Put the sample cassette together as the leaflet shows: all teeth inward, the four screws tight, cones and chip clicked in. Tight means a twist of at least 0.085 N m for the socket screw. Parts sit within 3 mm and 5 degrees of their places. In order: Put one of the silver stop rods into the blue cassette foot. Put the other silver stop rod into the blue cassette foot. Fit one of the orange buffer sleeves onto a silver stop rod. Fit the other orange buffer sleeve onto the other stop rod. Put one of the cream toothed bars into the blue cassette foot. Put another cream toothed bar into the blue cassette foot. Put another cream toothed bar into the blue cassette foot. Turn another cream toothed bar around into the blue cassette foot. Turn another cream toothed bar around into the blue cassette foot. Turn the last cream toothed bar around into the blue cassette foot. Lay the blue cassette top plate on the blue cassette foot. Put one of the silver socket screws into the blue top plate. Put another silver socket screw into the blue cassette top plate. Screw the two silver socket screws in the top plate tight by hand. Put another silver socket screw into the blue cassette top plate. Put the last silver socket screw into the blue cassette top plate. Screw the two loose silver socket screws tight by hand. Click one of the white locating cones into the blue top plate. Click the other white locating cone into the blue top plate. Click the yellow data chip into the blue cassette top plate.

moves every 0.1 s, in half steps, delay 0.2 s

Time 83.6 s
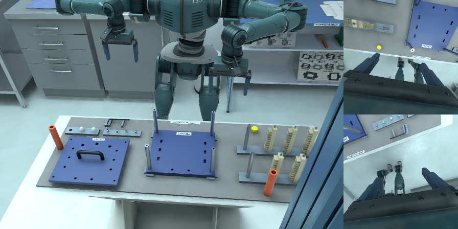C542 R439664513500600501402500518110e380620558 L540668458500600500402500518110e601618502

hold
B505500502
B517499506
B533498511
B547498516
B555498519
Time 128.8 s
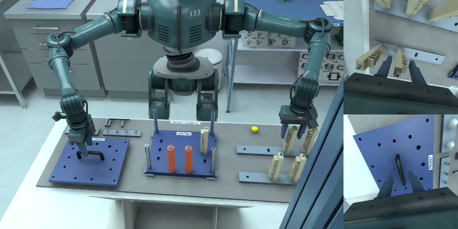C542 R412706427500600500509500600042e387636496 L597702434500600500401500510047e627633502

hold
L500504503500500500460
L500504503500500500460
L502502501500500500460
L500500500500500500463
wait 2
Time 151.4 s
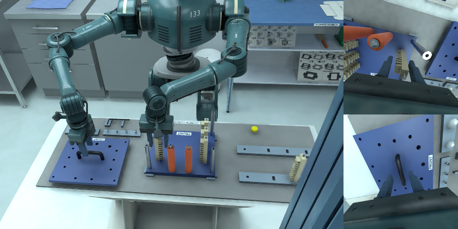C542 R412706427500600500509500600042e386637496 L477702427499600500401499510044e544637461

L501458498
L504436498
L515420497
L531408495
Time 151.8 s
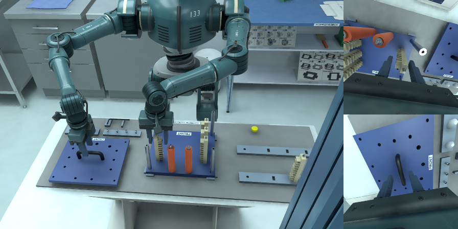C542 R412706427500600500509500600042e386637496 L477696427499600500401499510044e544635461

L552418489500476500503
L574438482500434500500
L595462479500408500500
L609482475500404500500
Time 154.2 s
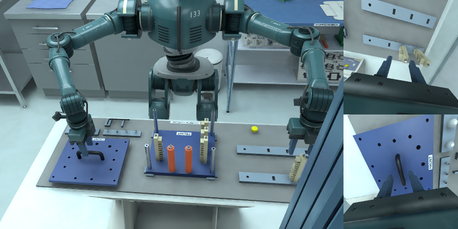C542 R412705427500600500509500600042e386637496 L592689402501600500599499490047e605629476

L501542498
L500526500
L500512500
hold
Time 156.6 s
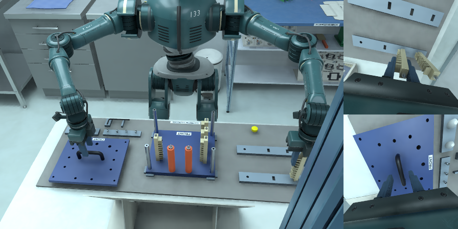C542 R412706427500600500509500600042e386636496 L594699402501600500599499489026e604634475

L452438516500506500500
L435440521500546500500
L421442524500588500500
L409444530500600500500
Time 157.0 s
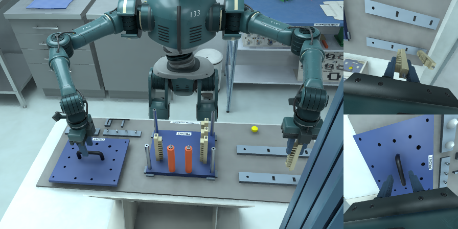C542 R412706427500600500509500600042e386636496 L586686404501600500599499485026e606629477

L398442533502594501500e485470495
L391438535502588501500
L388438535500588500500
L385438536500590500500
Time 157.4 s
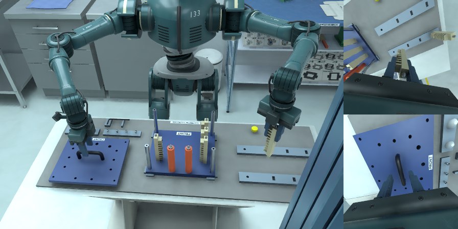C542 R412706427500600500509500600042e386637496 L567674410500600499566499425026e604623476

L385444536500592500500
L381456537502596501500
L378472540502598501500
L375494541500598500500
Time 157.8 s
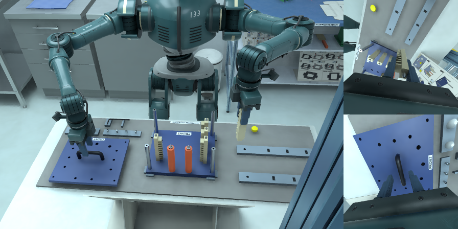C542 R412706427500600500509500600042e386637496 L542662418500600499506499400026e596617472

L375512541500594500500e428498473
L377532539500592500500e427508474
L381544537500590500500e423516476
L388552535500588500500
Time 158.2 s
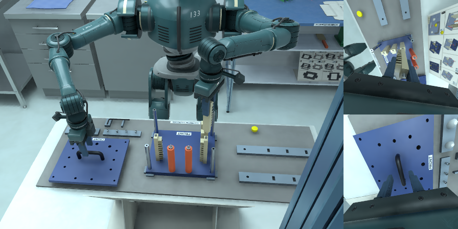C542 R412706427500600500509500600042e386637496 L516662426500600500440500420026e582616466

L395552534500588500500
L405552531502596501500
L414552529502596501500
L428556522499564502500
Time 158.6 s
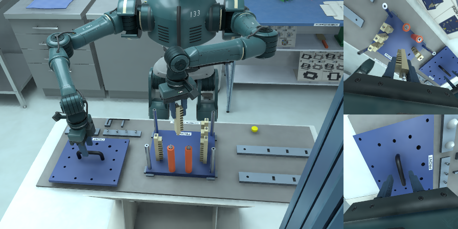C542 R412706427500600500509500600042e386636496 L493672434500600500404500473026e565620461

L443558517
L467554511
L485548505500500500500
L496534502
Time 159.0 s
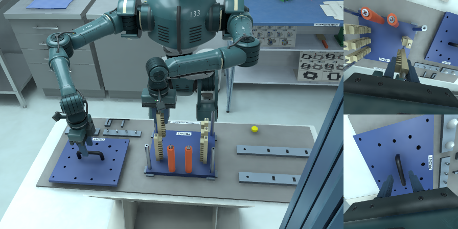C542 R412706427500600500509500600042e386636496 L479684438500600500401500510026e552627460

L500518500
L500508500
hold
hold
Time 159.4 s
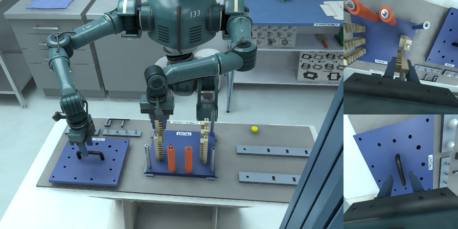C542 R412706427500600500509500600042e386636496 L478690439500600500401500511026e550631460

hold
L500498500
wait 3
L500512500
L500526500
L500534500
L500534500
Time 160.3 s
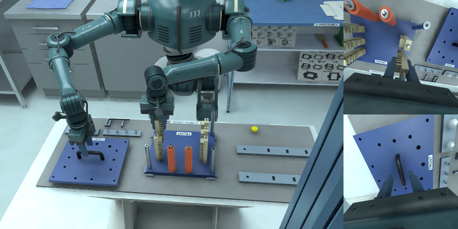C542 R412706427500600500509500600042e386636496 L478691439500600500401500510026e550631460

L500530500
L500522500
L500518500
L501516498
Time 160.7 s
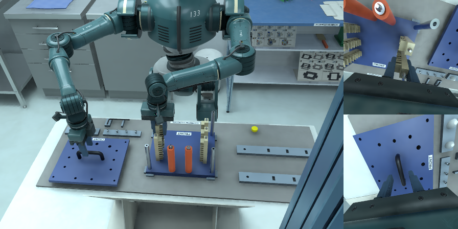C542 R412706427500600500509500600042e386636496 L478698439500600500401500511026e550635460

L500510500
hold
hold
L500502500500500500518
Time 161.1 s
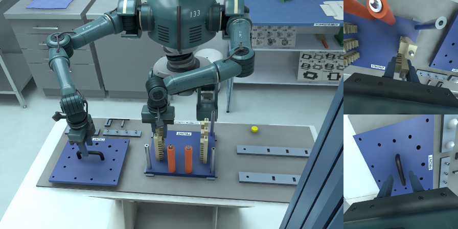C542 R412706427500600500509500600042e386636496 L478701439499600500401499511026e550637460

hold
hold
hold
hold
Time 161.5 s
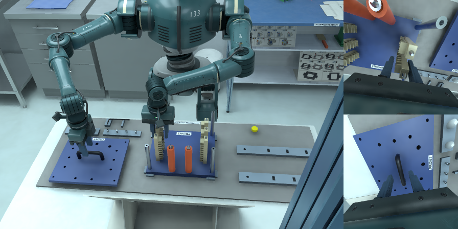C542 R412706427500600500509500600042e386637496 L478702439500600500401500511040e550637460

hold
L501492498
L500476500
L503452500
L506430500
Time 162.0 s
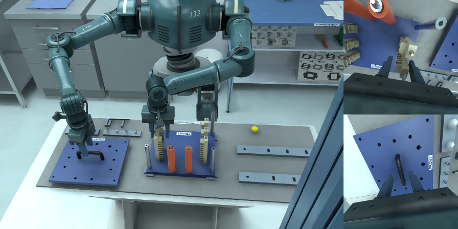C542 R412706427500600500509500600042e386636496 L478701439500600500401500510044e550637460

L521414494500496500503
L543406487500490500500
L571420479500466500500
L596444471502426501500
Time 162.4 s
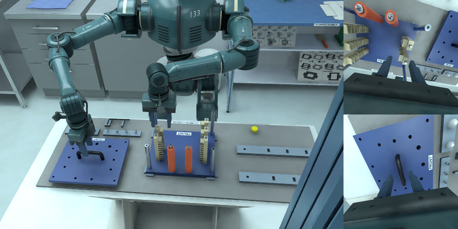C542 R412706427500600500509500600042e386636496 L481685438499600500400499509047e552630460

L611470466502406501500
L623486461500408500500e599486517
L628496462500416500500e597490522
L630500462500422500500
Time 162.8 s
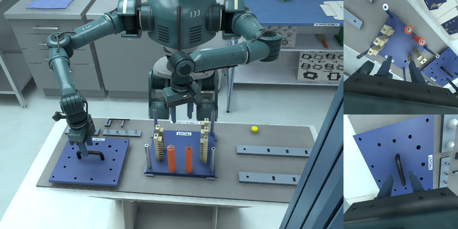C542 R412706427500600500509500600042e386637496 L502675432499600500409499458047e569623461

L630500462501418498500
L630500462501406498500
L629500463500400500500
L630500462500402500500
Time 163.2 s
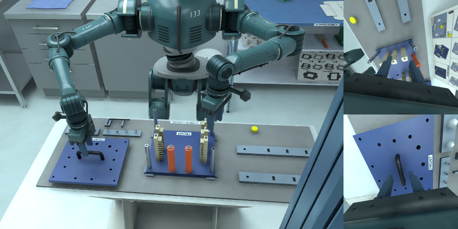C542 R412706427500600500509500600042e386637496 L529674423499600499449499414047e588623467

L630500462500408500500
L630500462501410498500
L632500463501410498500e536498528
L632500463500410500500e527496521
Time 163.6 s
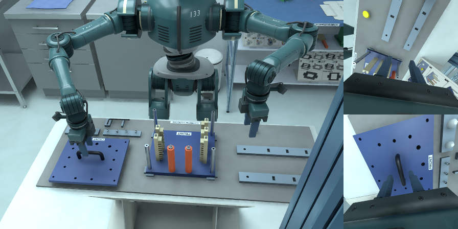C542 R412706427500600500509500600042e386636496 L556674416499600499517499401047e602624474

L629500463498412499500
L625502462498414499500
L614508466501408498500
L599518471501398498500
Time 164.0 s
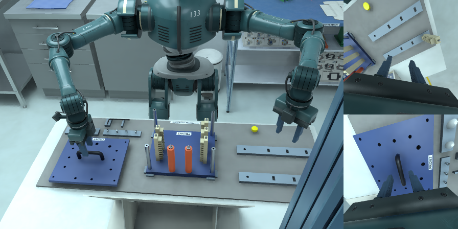C542 R412706427500600500509500600042e386637496 L584674408500600499573499432047e608624479

L585534475500414500500
L572556478498454499500
L555574482
L536588486
